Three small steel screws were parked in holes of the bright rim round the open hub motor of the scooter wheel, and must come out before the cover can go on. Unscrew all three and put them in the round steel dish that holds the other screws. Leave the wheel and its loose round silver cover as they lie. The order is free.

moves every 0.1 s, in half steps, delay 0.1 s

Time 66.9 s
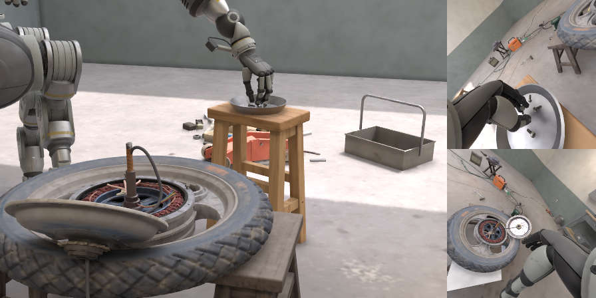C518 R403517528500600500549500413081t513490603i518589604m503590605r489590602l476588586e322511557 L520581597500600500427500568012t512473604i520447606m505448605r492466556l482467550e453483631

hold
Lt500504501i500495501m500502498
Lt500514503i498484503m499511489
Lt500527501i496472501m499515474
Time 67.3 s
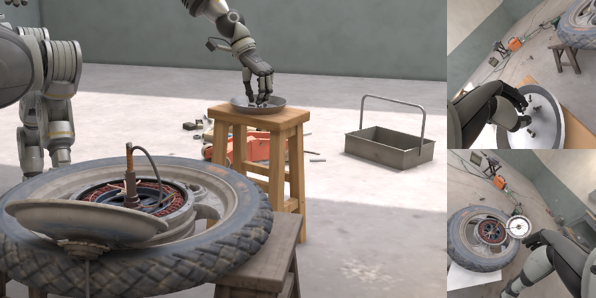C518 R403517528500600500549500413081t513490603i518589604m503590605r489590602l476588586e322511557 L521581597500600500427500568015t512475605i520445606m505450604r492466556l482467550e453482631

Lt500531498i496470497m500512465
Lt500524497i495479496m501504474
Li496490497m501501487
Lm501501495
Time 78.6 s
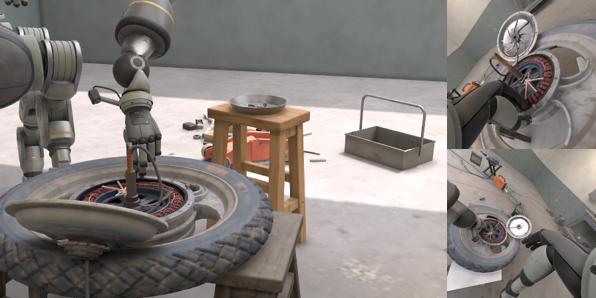C518 R403517528500600500549500413081t513490603i518589604m503590605r489590602l476588586e322510557 L458596509500600500469500595011t513473605i519451605m505448605r492466556l482467550e464497588

L454498503i501497501e488508504
L472498524
L522500534
L559500526
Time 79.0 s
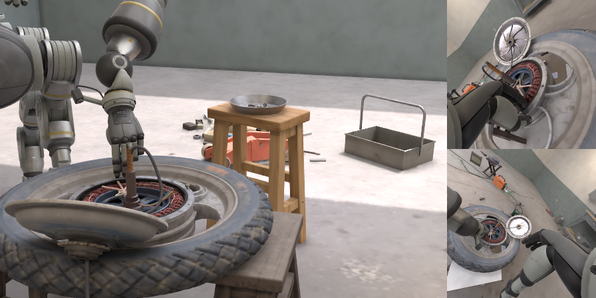C518 R403517528500600500549500413081t513490603i518589604m503590605r489590602l476588586e322510557 L451595510500600500469500595015t513474605i520448605m505444606r492466556l482467550e462499588

L550502501m500504500
L518504475m500501500
L477500465
L453498479
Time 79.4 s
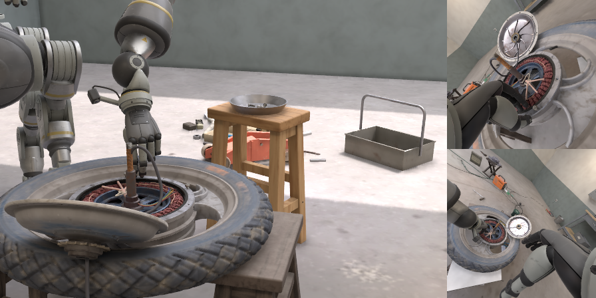C518 R403517528500600500549500413081t513490603i518589604m503590605r489590602l476588586e322510557 L457596508500600500469500595013t513473605i520448605m505448605r492466556l482467550e463498586

L455498505e489508506
L472500524
L522500534t500499500
L560500525
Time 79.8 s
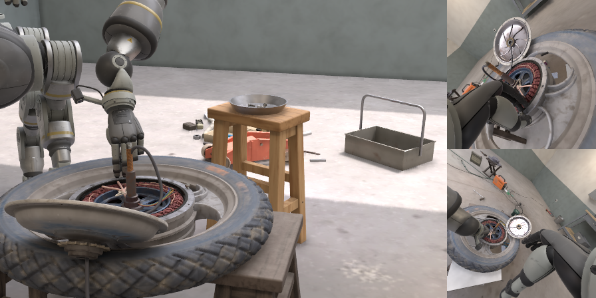C518 R403517528500600500549500413081t513490603i518589604m503590605r489590602l476588586e322510557 L451595510500600500469500595015t513474605i520448605m506445606r492466556l482467550e462499588

L550502501m500503499
L516504474m500501500
L477500465
L455500478
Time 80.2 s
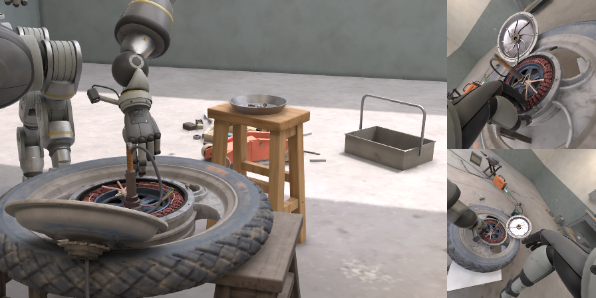C518 R403517528500600500549500413081t513490603i518589604m503590605r489590602l476588586e322511557 L458595508500600500469500595013t513473605i520448605m505448605r492466556l482467550e465497587

L457498504e488508504
L472498524
L520500535
L559500530
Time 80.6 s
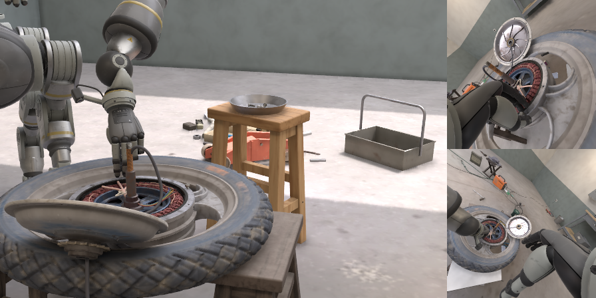C518 R403517528500600500549500413081t513490603i518589604m503590605r489590602l476588586e322510557 L451595510500600500469500595015t512474605i520448605m506445606r492466556l482467550e462499588

L551504521
L521506509
hold
hold
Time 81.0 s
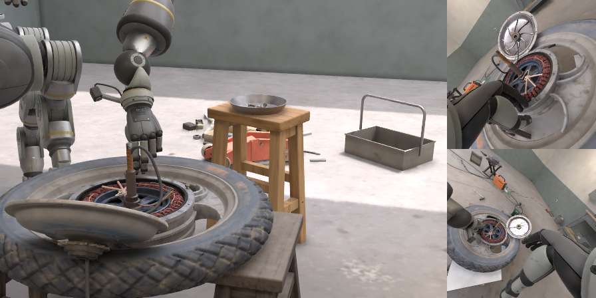C518 R403517528500600500549500413081t513490603i518589604m503590605r489590602l476588586e322510557 L459595514500600500469500595013t512473605i520448605m505448605r492466556l482467550e465496591

L507500505
L514500509
L516500510
L514500506
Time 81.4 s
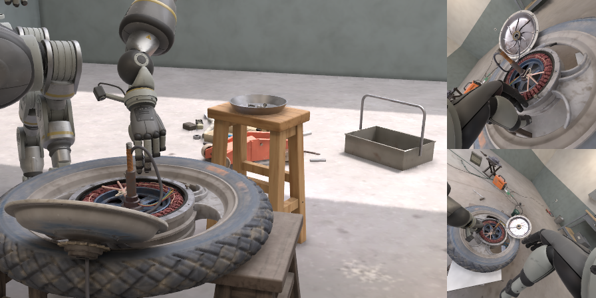C518 R403517528500600500549500413081t513490603i518589604m503590605r489590602l476588586e322510557 L461595515500600500469500595013t512473605i520448605m505448605r492466556l482467550e465496591

L509500504
hold
hold
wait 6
L487500475
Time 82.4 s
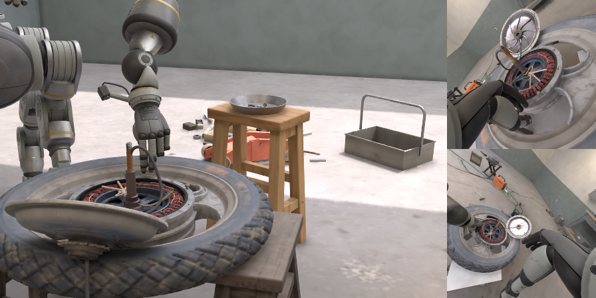C518 R403517528500600500549500413081t513490603i518589604m503590605r489590602l476588586e322510557 L462595516500600500469500595013t512473605i520448605m505448605r492466556l482467550e466495592

L474502455
L477502460
L483500475e499506476
L467500481
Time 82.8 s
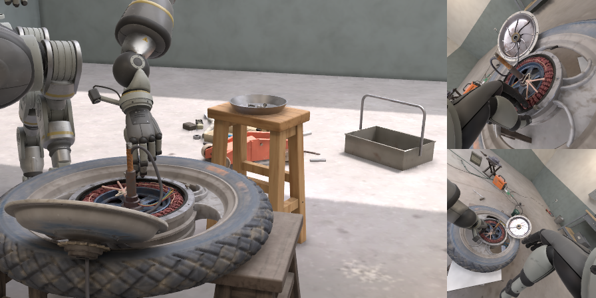C518 R403517528500600500549500413081t513490603i518589604m503590605r489590602l476588586e322510557 L459596509500600500469500595013t512473605i520448605m505448605r492466556l482467550e464497587

L451500485
L453498504t502500500
L469498523t506496499
L522500534
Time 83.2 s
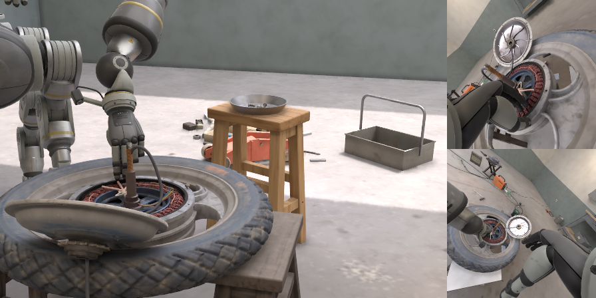C518 R403517528500600500549500413081t513490603i518589604m503590605r489590602l476588586e322510558 L450595507500600500469500595015t511475605i520448605m505448605r492466556l482467550e462499586

L559500526
L552502500t500501500
L517502473
L476500463e495508469
